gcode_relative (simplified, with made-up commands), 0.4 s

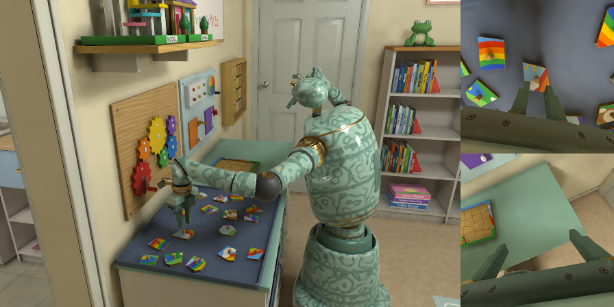R 391 -397 298, 56 0 -83, 1 -100 0, 110. L 487 597 61, -1 1 -100, -21 -98 -1, 26. Base. Camera -98 1433 686, 41 -85 -34, -90 -43 -1

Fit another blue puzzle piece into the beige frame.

T2 G91 G1 X3.4 Y0.8 Z-24.7
